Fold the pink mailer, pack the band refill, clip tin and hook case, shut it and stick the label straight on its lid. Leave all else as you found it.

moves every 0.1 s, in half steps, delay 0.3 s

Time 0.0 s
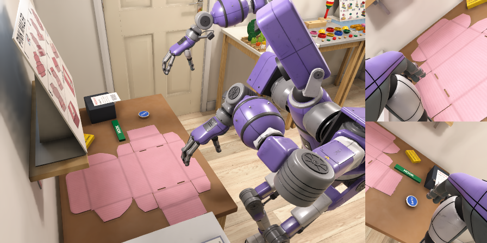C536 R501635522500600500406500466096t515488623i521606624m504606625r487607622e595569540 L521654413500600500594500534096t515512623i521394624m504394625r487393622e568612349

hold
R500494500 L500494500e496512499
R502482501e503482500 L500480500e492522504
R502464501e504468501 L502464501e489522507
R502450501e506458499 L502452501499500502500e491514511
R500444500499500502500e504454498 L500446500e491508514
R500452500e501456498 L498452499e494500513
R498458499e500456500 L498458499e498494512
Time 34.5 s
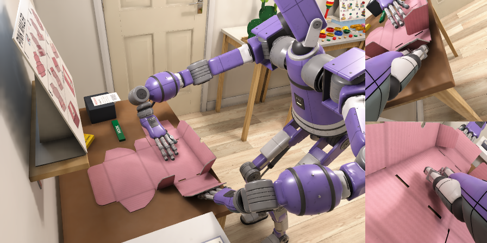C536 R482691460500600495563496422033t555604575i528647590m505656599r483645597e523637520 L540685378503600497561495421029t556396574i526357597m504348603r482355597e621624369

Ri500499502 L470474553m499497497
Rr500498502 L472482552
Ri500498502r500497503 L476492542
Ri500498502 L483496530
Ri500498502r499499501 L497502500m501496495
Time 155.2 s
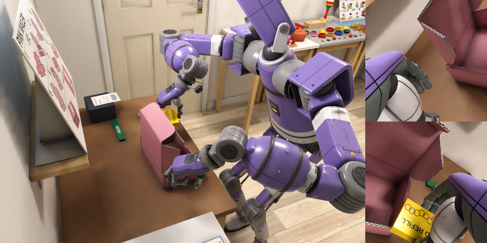C536 R494658467504600508401505484050t515509624i523574625m506574625r490543556e491612540 L507658385496600502597504478042t515482624i523425625m506425625r490459566e602625355

R507512394491482508500e503510412
R503524399491480508500e504518429
R497546409491478505500e506530445
R491564423492478501500
R487582450494484498500
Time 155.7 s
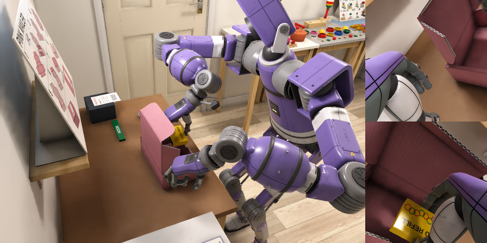C536 R499660440494600503405495469050t515509624i523574625m506574625r490543556e488606514 L508658384496600502597504478042t515482624i523425625m506425625r490459566e602626355

R486580476494492498500
R492568494497496497500
R496550499
R497526500
hold
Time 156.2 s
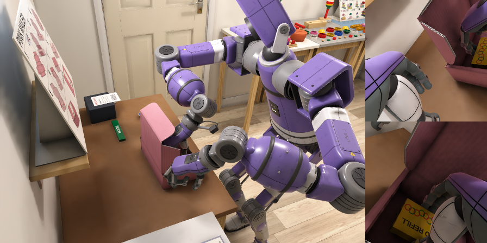C536 R497677426494600497410493457050t515509624i523574625m506574625r490543556e489616505 L507658384496600502597504478042t515482624i523425625m506425625r490459566e602626355

hold
R500500500
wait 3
Rt500514499i500494499m499494499
Rt500506500i500497500m500497500
Rt500499500i500501500m500501500
hold
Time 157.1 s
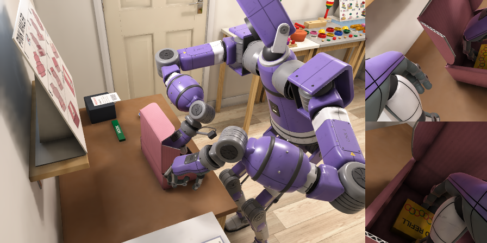C536 R497681426494600497410494457050t514509624i523574625m506574625r490543556e490620505 L508658384496600502597504478042t515482624i523425625m506425625r490459566e602626355

Rt500498500i500502500m500502500
Rt500498500i500502500m500502500
hold
R502484501
R505462504t500497500i500502500m500502500
R507434516500502500500t501493500i500511500m500511500r500498504
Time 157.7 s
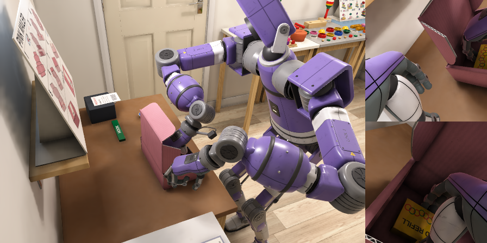C536 R497681426494600497410494457055t514507624i524577626m506577626r490543556e490620505 L508658384496600502597504478042t515482624i523425625m506425625r490459566e602626355

R512418536503504497500t501495500i500512500m500512500r500499505e491450526
R514414555504506493500t501498500r500499505e491444542
R517418571505506488500t500502500r500499506e493450559
R515424585507508485500e496460571
R510434591507508485500t500502500r500499504e501462581
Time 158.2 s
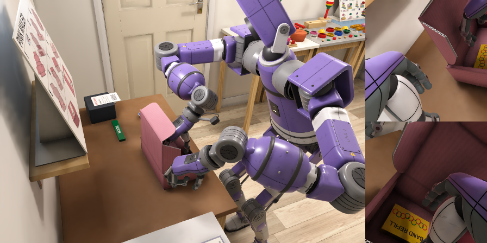C536 R499667430495600497409495458072t515501624i524587626m506588626r490541560e489614508 L507658384496600502597504478042t515482624i523425625m506425625r490459566e602626355

R501444597507510485500e507466589
R491454602507510485500e514474602
R476480602509508486500e521492613
R462502600507506488500
R449528593505506491500
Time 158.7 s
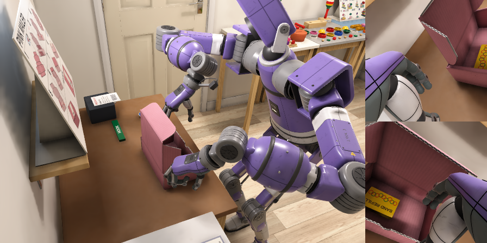C536 R502650453507600501407507465071t515503624i524589626m506590626r490540566e488603527 L508658384496600502597504478042t515482624i523425625m506425625r490459566e602625355

R440542588505504494500
R436546587504502498500
R438544589502502501500
R444538594497500510500
R448532597492498516500
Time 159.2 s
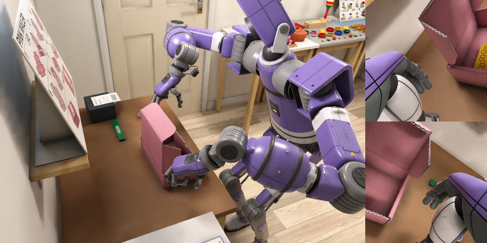C536 R490654478516599506406517470071t515503624i524589626m506590626r490540566e497606555 L508658384496600502597504478042t515482624i523425625m506425625r490459566e602626355

R457538597491498521500
R461552592492502522500
R476552576493504521500
R491540558495504519500
R500522534495502512500
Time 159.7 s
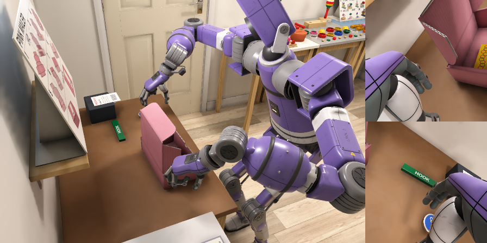C536 R476664502504600501405504469071t515503624i524589626m506590626r490540566e517611580 L508658385496600502597504478042t515482624i523425625m506425625r490459566e602626355

R501508514498502506500
R499502502
hold
hold
R490506497
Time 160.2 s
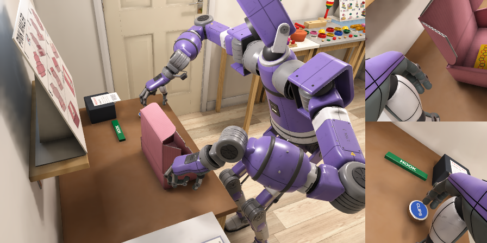C536 R474671512493600498404493471071t515503624i524589626m506590626r490540566e530610589 L508658384496600502597504478042t515482624i523425625m506425625r490459566e602626355

R475512490
R459524484
R447534480500502500500
R456544484
R472548490
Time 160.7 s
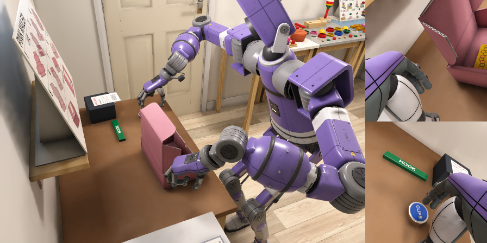C536 R471673511493600498404493472071t515503624i524589626m506590626r490540566e528611587 L508658385496600502597504478042t515482624i523425625m506425625r490459566e602626355

R491536498
hold
R502508501t500502500i500499500m500498500
Rt500505500i500496500m500495500
hold
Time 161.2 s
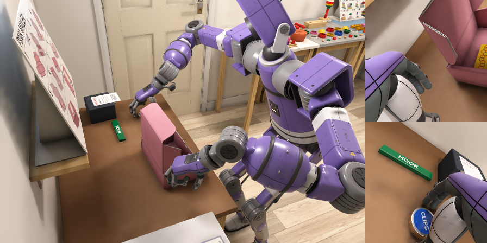C536 R463682508493600498404493473072t515503624i524589626m506590626r490540566e520614582 L508658384496600502597504478042t515482624i523425625m506425625r490459566e602626355

Rt500506501i500496500m500495500
Rt500507501i500496500m500495500
Ri500496500m500495500
Rt500505500i500496500m500495500
Ri500495500m500495500
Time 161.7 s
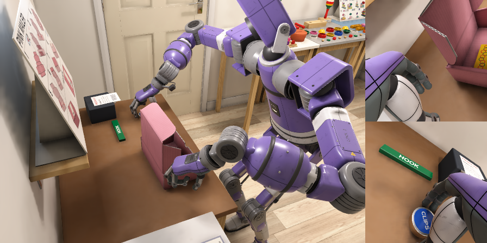C536 R463682508494600498404494472066t515503624i524585626m506584626r490540566e520614582 L508658384496600502597504478042t515482624i523425625m506425625r490459566e602626355

Ri500495500m500494500
Rt501506500i500495500m500494500
Ri500495500m500494500
Rt500507501i500495500m500494500
Ri500494500m500494500
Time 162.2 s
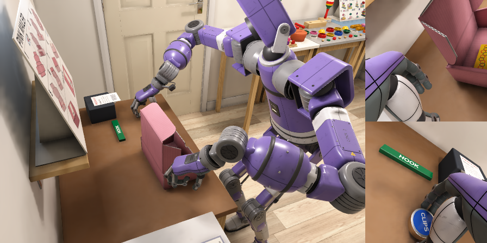C536 R463682508494600498404494473058t514503624i524578626m506576626r490540566e520614582 L508658384496600502597504478042t515482624i523425625m506425625r490459566e602626355

Ri500494500m500494500
Rt501506500i500494500m500494500
Rt501505500i500494500m500494500
Ri500494500m500494500
Rt500507500i500494500m500494499
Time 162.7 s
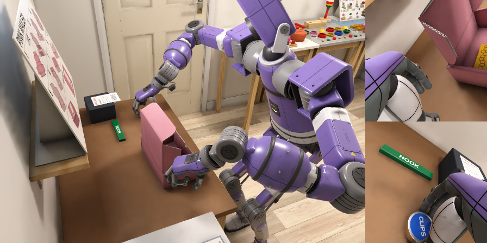C536 R463682508494600498404494472049t514504625i524569626m506567626r490540566e520614582 L508658384496600502597504478042t515482624i523425625m506425625r490459566e602626355

Rt500503500i500494499m500500499
Rt501508500i500498499m500497498
Rt501514500i499496498m500495498r500500497
Rt501519500i499494498m500493498
R502506501r500500497
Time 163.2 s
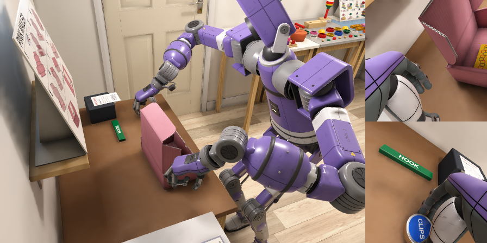C536 R463682508494600498404494473044t515503624i524563626m506562626r490540566e520614582 L508658384496600502597504478042t515482624i523425625m506425625r490459566e602626355

R505490504t501520499i499493498m499493497r500500497
R512472505r500500497
R529456509r500500497
R548452514
R550462515i498492498m500492497r500501497
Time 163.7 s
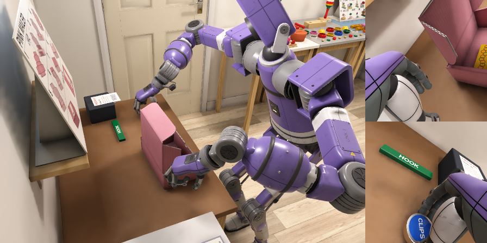C536 R464681508494600498404494472042t515505624i524563625m506561626r490540562e520614582 L507658384496600502597504478042t515482624i523425625m506425625r490459566e602626355

R535476511
R519488505
Rt501517499i499491497r500501498
hold
R500500500
